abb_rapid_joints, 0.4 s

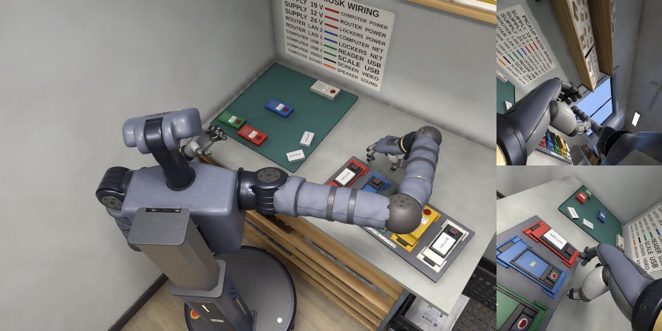R joints 70 109 -83 89 134 -72 -85, 317 -572 95, 0 0 -100, 58 82 0, 58, tips 15 9 125, 24 83 126, 6 83 125, -10 40 66, -22 39 60. L joints -6 12 -22 137 110 -45 19, 268 -23 282, -52 -77 38, -85 41 -34, 52, tips 15 -14 124, 21 -80 125, 4 -80 125, -12 -81 122, -27 -83 109. Torso joints 618. Base. Camera -436 -342 1154, 57 18 -80, 10 -98 -15
T_ROB_R: MoveAbsJ [70.0,108.6,-82.7,89.0,134.4,-71.6,-84.8], vmax, fine, tool0;
T_ROB_R: g_MoveTo 58.3;
T_ROB_R: Set_thumb [15.1,9.4,124.7];
T_ROB_R: Set_index [24.0,82.6,125.7];
T_ROB_R: Set_middle [6.2,82.8,125.5];
T_ROB_R: Set_ring [-9.9,40.2,66.1];
T_ROB_R: Set_little [-21.6,38.7,59.6];
T_ROB_L: MoveAbsJ [-6.4,12.1,-21.6,137.0,110.3,-44.9,19.0], vmax, fine, tool0;
T_ROB_L: g_MoveTo 51.9;
T_ROB_L: Set_thumb [15.1,-13.5,124.1];
T_ROB_L: Set_index [21.0,-80.5,125.4];
T_ROB_L: Set_middle [4.0,-80.3,125.1];
T_ROB_L: Set_ring [-12.5,-80.8,121.6];
T_ROB_L: Set_little [-27.4,-82.7,109.1];
Set_torso [617.5];
Set_base [0.0,0.0,0.0];

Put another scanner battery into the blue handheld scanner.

T_ROB_R: MoveAbsJ [69.2,95.4,-76.3,91.2,127.5,-69.4,-73.6], vmax, fine, tool0;
T_ROB_R: g_MoveTo 52.3;
T_ROB_R: Set_thumb [15.1,13.2,124.7];
T_ROB_R: Set_index [23.5,80.8,125.7];
T_ROB_R: Set_middle [6.2,80.8,125.5];
T_ROB_R: Set_ring [-10.4,40.3,66.5];
T_ROB_R: Set_little [-21.4,38.6,59.7];
T_ROB_L: MoveAbsJ [-6.4,12.1,-21.6,136.9,110.3,-45.0,19.0], vmax, fine, tool0;
T_ROB_L: Set_thumb [15.2,-12.8,124.0];
T_ROB_L: Set_index [21.0,-80.4,125.0];
T_ROB_L: Set_middle [4.0,-80.2,124.8];
T_ROB_L: Set_ring [-12.5,-80.5,121.6];
T_ROB_L: Set_little [-28.0,-83.5,109.7];
